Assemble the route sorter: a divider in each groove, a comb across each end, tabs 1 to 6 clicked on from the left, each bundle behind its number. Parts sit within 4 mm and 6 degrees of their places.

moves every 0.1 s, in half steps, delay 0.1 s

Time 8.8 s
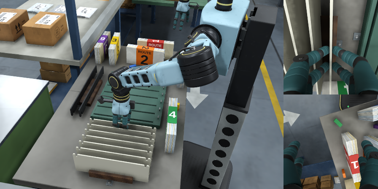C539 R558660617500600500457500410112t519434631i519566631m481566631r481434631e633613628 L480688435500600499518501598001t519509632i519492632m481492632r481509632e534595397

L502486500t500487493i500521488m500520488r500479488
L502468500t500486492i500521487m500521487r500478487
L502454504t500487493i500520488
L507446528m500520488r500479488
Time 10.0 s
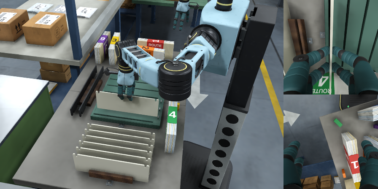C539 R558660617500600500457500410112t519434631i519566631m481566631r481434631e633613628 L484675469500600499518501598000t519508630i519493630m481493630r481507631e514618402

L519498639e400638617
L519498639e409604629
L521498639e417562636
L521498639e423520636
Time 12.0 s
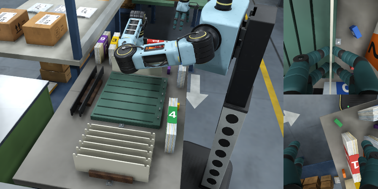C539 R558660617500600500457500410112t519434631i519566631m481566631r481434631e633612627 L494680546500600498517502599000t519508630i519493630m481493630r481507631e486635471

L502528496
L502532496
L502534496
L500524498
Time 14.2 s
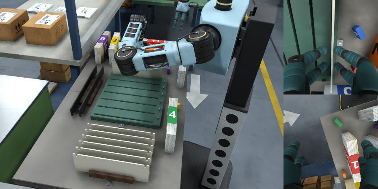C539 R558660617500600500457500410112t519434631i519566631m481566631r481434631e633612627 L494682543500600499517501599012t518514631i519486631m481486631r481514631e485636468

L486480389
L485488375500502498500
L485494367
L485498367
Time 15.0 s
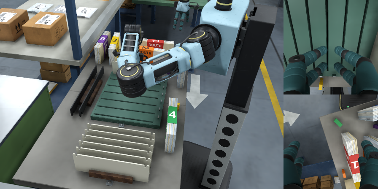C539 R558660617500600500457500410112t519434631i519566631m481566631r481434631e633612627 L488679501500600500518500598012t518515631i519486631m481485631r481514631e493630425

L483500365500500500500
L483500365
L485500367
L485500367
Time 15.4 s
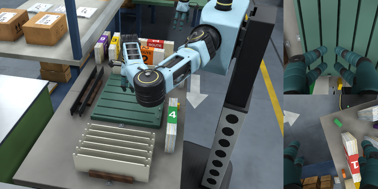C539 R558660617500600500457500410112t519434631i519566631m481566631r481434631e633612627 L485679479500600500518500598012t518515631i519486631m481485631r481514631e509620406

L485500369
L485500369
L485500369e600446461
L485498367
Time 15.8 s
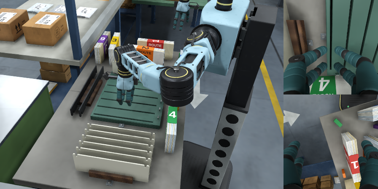C539 R558660617500600500457500410112t519434631i519566631m481566631r481434631e633613628 L482679456500600500518500598012t518515631i519486631m481485631r481514631e527609396

L485498369500500500500
L487498373
L486500381
L491500407
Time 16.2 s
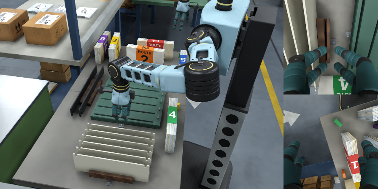C539 R558660617500600500457500410112t519434631i519566631m481566631r481434631e633613628 L480679435500600501518499598012t518515631i519486631m481485631r481514631e540602393

L495498446
L499498478
hold
hold
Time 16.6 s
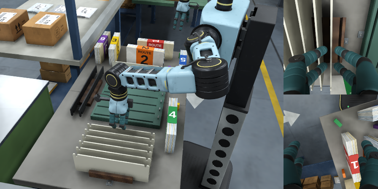C539 R558660617500600500457500410112t519434631i519566631m481566631r481434631e633613628 L479679428500600500518500598012t518515631i519486631m481485631r481514631e543601393

hold
L502512500
L504526502
L504540502
L502544500t500495500i500506500m500504501r500496501
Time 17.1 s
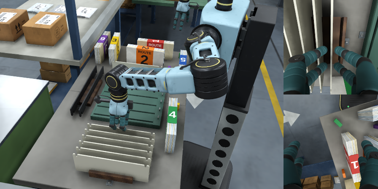C539 R558660617500600500457500410112t519434631i519566631m481566631r481434631e633613628 L479683428500600500518500598012t518515631i519486631m481485631r481514631e542601393

L502536500
L502522500t500495500i500506500m500505500r500496500
Lt500495500i500506500m500506500r500494500
Lt500495500i500505500m500506500r500494500
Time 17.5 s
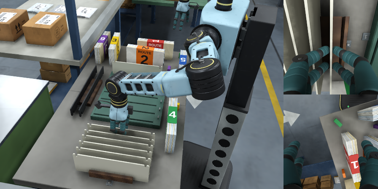C539 R558660617500600500457500410112t519434631i519566631m481566631r481434631e633613628 L479688428500600500518500598002t518509631i519491632m481490631r481510631e540602393

Lt500500499i500501500m500506500
Lt500496498i500508496m500506497r500495497
L502494498t500490495i500516491m500514492r500487492
L502486498t500485492i500523486m500521487r500479487
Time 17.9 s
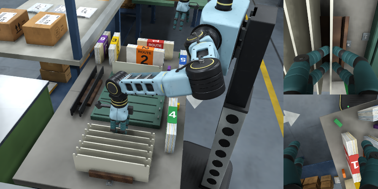C539 R558660617500600500457500410112t519434631i519566631m481566631r481434631e633613628 L479688428500600500518500598000t518508631i519493631m481493631r481508631e540602393

L502468500t500485492i500523487r500478487e512502499
L504456506
L506452530t500486493r500479488
L509456559
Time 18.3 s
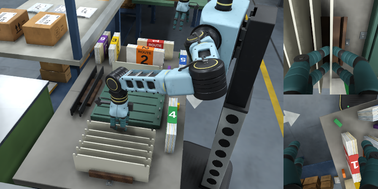C539 R558660617500600500457500410112t519434631i519566631m481566631r481434631e633613628 L479681429500600500518500598000t518508630i519493631m481493631r481508631e542602393

L511470591
L514482611498500500500
L516490623
L517494627
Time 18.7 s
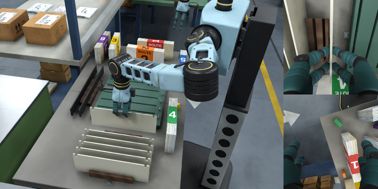C539 R558660617500600500457500410112t519434631i519566631m481566631r481434631e633613628 L481677447500600499518501598000t518508630i519493631m481493631r481508631e534605394

L517498629
L517500629
L519500629
L517498627
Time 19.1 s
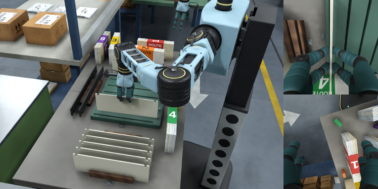C539 R558660617500600500457500410112t519434631i519566631m481566631r481434631e633613628 L484677469500600499518501598000t518508630i519493631m481493631r481508631e516615401

L519498627e397566585
L519498627e403560597
L517498629e408552611
L517498627
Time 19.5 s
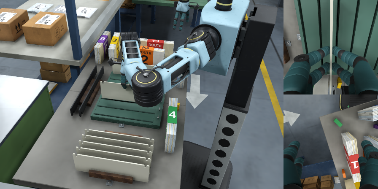C539 R558660617500600500457500410112t519434631i519566631m481566631r481434631e633613628 L486677491500600499518501598000t518508630i519493631m481493631r481508631e499627416

L517498627500500502500
L519500627
L519500627
L519502625
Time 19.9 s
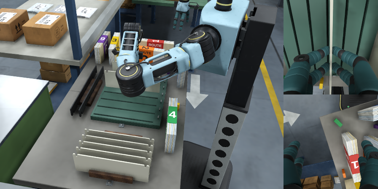C539 R558660617500600500457500410112t519434631i519566631m481566631r481434631e633613627 L489677513500600498518502598000t518508630i519493631m481493631r481508631e488633438

L516508615
L515512601
L511510565
L506504530502500500500
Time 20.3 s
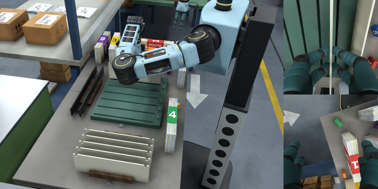C539 R558660617500600500457500410112t519434631i519566631m481566631r481434631e633613627 L491679531500600497518503598000t518508630i519493631m481493631r481508631e485636457

hold
L500500498
hold
hold
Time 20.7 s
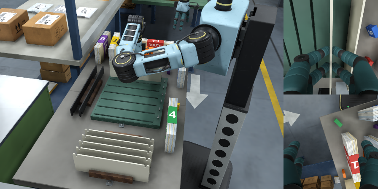C539 R558660617500600500457500410112t519434631i519566631m481566631r481434631e633613627 L491679532500600498518502598000t518508630i519493631m481493631r481508631e485636458

hold
L500508496
L500518494502500500500
L500526494
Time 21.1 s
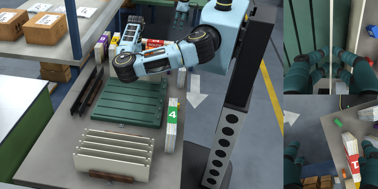C539 R558660617500600500457500410112t519434631i519566631m481566631r481434631e633613627 L491681532500600498518502598000t518508630i519493631m481493631r481508631e485636457

L500528496
L500532498
L502532498
L502524498
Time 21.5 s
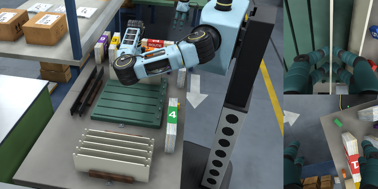C539 R558660617500600500457500410112t519434631i519566631m481566631r481434631e633613627 L491686532500600499518501598000t518508630i519493631m481493631r481508631e486638457

L502512498
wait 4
Lt500493497i500512495m500511495r500489495
Lt500501500i500501500m500501500r500501500
Lt500502500i500498500m500498500r500502500
Lt500504500i500496500m500496500r500504500
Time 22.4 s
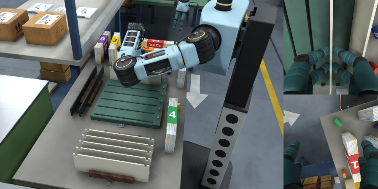C539 R558660617500600500457500410112t519434631i519566631m481566631r481434631e633613627 L491688532500600499518501598000t518509631i519493632m481492631r481509631e486639456

Lt500505500i500493500m500494500r500505500
Lt500506500i500493499m500494500r500505500
Lt500503500i500496499r500503500
Li500498500m500498500
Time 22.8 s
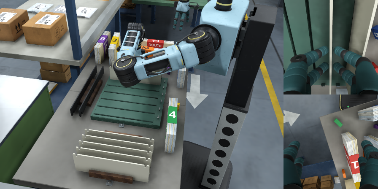C539 R558660617500600500457500410112t519434631i519566631m481566631r481434631e633613627 L491688532500600499518501598012t518515631i519486631m481487631r481514631e486639456

L502486498
L500464496
L499452480
L495454448
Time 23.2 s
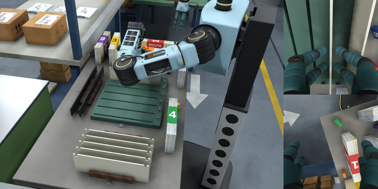C539 R558660617500600500457500410112t519434631i519566631m481566631r481434631e633613627 L491684532500600499518501598013t518515631i519485631m481486631r481514631e485637456

L491466413
L486478385
L485490369
L485496361
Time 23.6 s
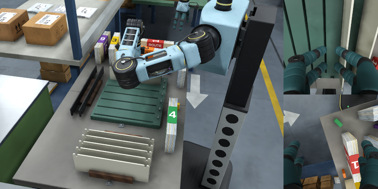C539 R558660617500600500457500410112t519434631i519566631m481566631r481434631e633613627 L489679518499600500518501598013t518515631i519485631m481486631r481514631e488634439

L485498361
L485500361
L485500361
L485500359
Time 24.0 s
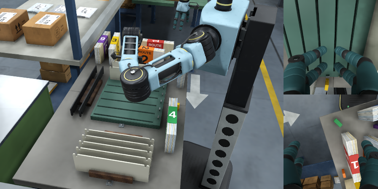C539 R558660617500600500457500410112t519434631i519566631m481566631r481434631e633613627 L487679494499600500518500598013t518515631i519485631m481486631r481514631e499627416

L483500359500500498500
L485500361
L485500363
L485498363
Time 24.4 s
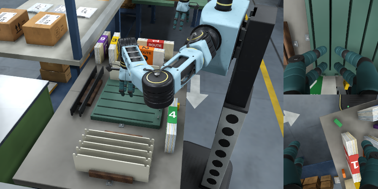C539 R558660617500600500457500410112t519434631i519566631m481566631r481434631e633613627 L484679471500600500518500598013t518515631i519485631m481486631r481514631e517615400

L485498363
L485498363e598446471
L485500361
L485500363
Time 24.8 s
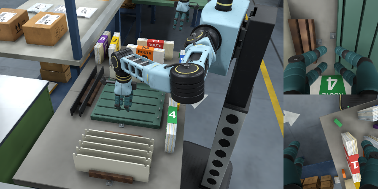C539 R558660617500600500457500410112t519434631i519566631m481566631r481434631e633613628 L481679447501600500518500598013t518515631i519485631m481486631r481514631e535605394

L485500367
L486498377500500502500
L491498403
L495498442
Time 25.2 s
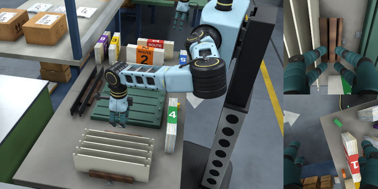C539 R558660617500600500457500410112t519434631i519566631m481566631r481434631e633613628 L478679425500600501518499598013t518515631i519485631m481486631r481514631e544600393

hold
hold
hold
hold
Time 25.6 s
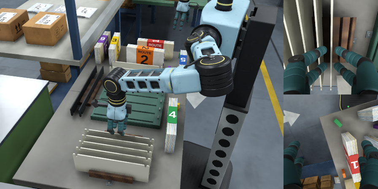C539 R558660617500600500457500410112t519434631i519566631m481566631r481434631e633613628 L478679420500600501518499598013t518515631i519485631m481486631r481514631e545599393

hold
L502512500
L502526502498500500500
L502540502
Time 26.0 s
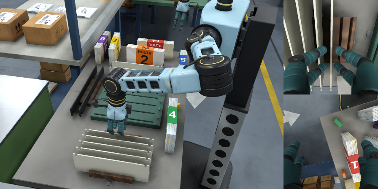C539 R558660617500600500457500410112t519434631i519566631m481566631r481434631e633613628 L478681420500600500518500598013t518515631i519485631m481486631r481514631e544600393

L502544502t500496500i500506500m500505500r500495500e484514499
L502536500
L502522500t500496500i500506500m500505500
L502510498500500500500t500496501i500506500m500505500r500495500
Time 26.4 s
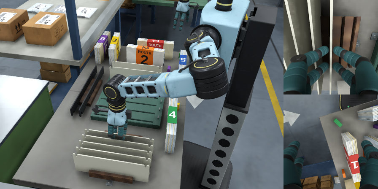C539 R558660617500600500457500410112t519434631i519566631m481566631r481434631e633613628 L477687421500600500518500598005t518511631i519490631m481490631r481510631e542601393

Lt500496501i500506500m500505500r500495500
Lt500495500i500503500m500505500r500499500
L502500500t500497498i500506497m500505498r500495498
L502494500t500492495i500514492m500513493r500487493
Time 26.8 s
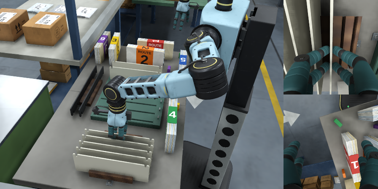C539 R558660617500600500457500410112t519434631i519566631m481566631r481434631e633613628 L478687421500600500518500598001t518509632i519492632m481492632r481509632e542601393

L502486500t500487492i500522487m500521487r500479488
L502468500t500486492i500522487m500522487r500478487
L504454506t500486493m500521488
L506450532r500479488
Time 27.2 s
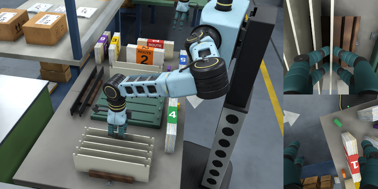C539 R558660617500600500457500410112t519434631i519566631m481566631r481434631e633613628 L478683421500600500518500598000t518508630i519494631m481493631r481508631e543601393

L509456565t500487494
L511470597
L514482617
L517492629
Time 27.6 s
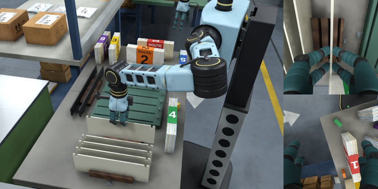C539 R558660617500600500457500410112t519434631i519566631m481566631r481434631e633613628 L479677435500600499518501598000t518508630i519494631m481493631r481508631e540601394

L519496633
L519498633500500500500
L517498635
L517498635
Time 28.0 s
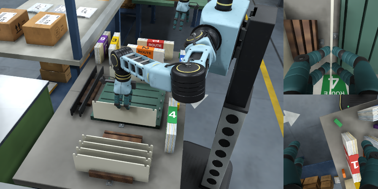C539 R558660617500600500457500410112t519434631i519566631m481566631r481434631e633613628 L482677458500600498518501598000t518508630i519494631m481493631r481508631e525609397

L517500633
L519500633e392576574
L519498633e395572591
L519498635e400564605
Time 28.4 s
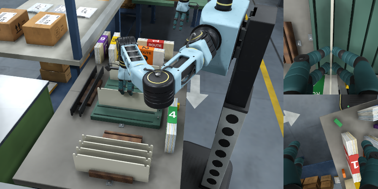C539 R558660617500600500457500410112t519434631i519566631m481566631r481434631e633613628 L484677481500600499518501598000t518508630i519494631m481493631r481508631e506623408

L519498633
L519500633500500502500
L519502633
L518508623
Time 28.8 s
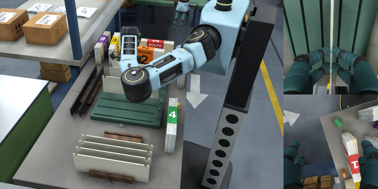C539 R558660617500600500457500410112t519434631i519566631m481566631r481434631e633613627 L487677504500600498518502598000t518508630i519494631m481493631r481508631e491632429

L516512607
L512510569
L506504534
hold
